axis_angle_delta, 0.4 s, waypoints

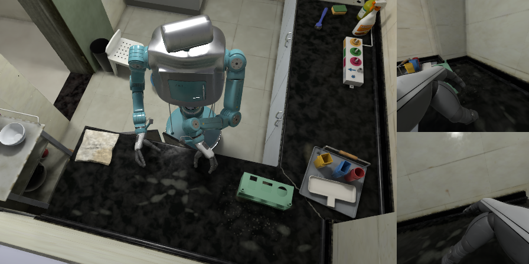R 492 -174 135, 58 66 -47, 81 -55 23, 96, tips 15 -12 123, 21 106 124, 4 106 125. L 556 105 202, 62 -14 -77, -33 -94 -10, 61, tips 15 -9 125, 21 -85 126, 4 -85 126. Base. Camera 925 113 1449, -41 -3 -91, -5 100 -1

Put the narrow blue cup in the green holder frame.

right position: 0.0 -0.1 0.0
left position: 0.0 0.0 0.0; rotation: 0.82 -0.34 0.47 0.1; gripper: 6.2; thumb: 0.0 0.0 0.0; index: 0.0 0.0 0.0; middle: 0.0 0.0 0.0
base: 1.7 9.7 4.3
